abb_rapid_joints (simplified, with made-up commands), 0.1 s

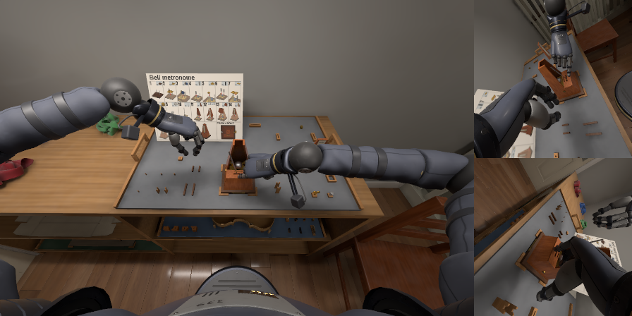R joints 77 48 -93 126 56 -45 -12, 451 -61 928, 44 -3 -90, 1 100 -3, 67, tips 15 -10 123, 17 100 126, 7 44 74, -10 40 66, -21 39 59. L joints 91 57 -88 112 106 -58 -25, 475 148 1026, 0 0 -100, -26 97 0, 13, tips 15 -33 124, 24 -60 125, 6 -61 126, -10 -40 66, -22 -39 60. Torso joints 703. Base. Head 0 50. Camera 128 1 1410, 64 0 -77, 0 -100 0
T_ROB_R: MoveAbsJ [76.8,48.4,-93.5,125.9,56.1,-45.0,-11.6], v10, fine, tool0;
T_ROB_R: g_MoveTo 67.1;
T_ROB_R: Set_thumb [15.3,-10.1,123.3];
T_ROB_R: Set_index [16.9,100.3,125.6];
T_ROB_R: Set_middle [6.5,43.7,73.8];
T_ROB_R: Set_ring [-9.7,40.3,65.7];
T_ROB_R: Set_little [-21.5,38.7,59.3];
T_ROB_L: MoveAbsJ [91.1,57.3,-87.9,111.7,106.0,-58.2,-24.6], v10, fine, tool0;
T_ROB_L: g_MoveTo 12.6;
T_ROB_L: Set_thumb [14.6,-32.8,124.3];
T_ROB_L: Set_index [23.7,-59.9,124.8];
T_ROB_L: Set_middle [5.9,-60.8,125.8];
T_ROB_L: Set_ring [-10.0,-40.4,66.2];
T_ROB_L: Set_little [-21.5,-38.7,59.7];
Set_torso [702.6];
Set_base [0.0,0.0,0.0];
Set_head [0.1,50.0];

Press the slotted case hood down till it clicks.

T_ROB_R: MoveAbsJ [77.7,47.8,-93.2,126.2,56.7,-46.8,-11.1], v60, fine, tool0;
T_ROB_R: g_MoveTo 66.9;
T_ROB_R: Set_thumb [15.3,-10.3,123.2];
T_ROB_R: Set_index [17.5,102.1,125.0];
T_ROB_R: Set_middle [6.5,43.7,73.9];
T_ROB_R: Set_ring [-9.7,41.1,65.7];
T_ROB_R: Set_little [-21.3,38.8,59.4];
T_ROB_L: MoveAbsJ [91.1,57.3,-87.9,111.6,106.1,-58.2,-24.7], v10, fine, tool0;
T_ROB_L: g_MoveTo 12.3;
T_ROB_L: Set_thumb [14.3,-33.2,124.3];
T_ROB_L: Set_index [23.7,-59.8,124.8];
T_ROB_L: Set_middle [6.0,-60.8,125.8];
T_ROB_L: Set_ring [-10.1,-40.6,65.4];
T_ROB_L: Set_little [-21.1,-39.2,59.3];
Set_base [-0.1,0.0,0.0];
Set_head [0.2,50.0];
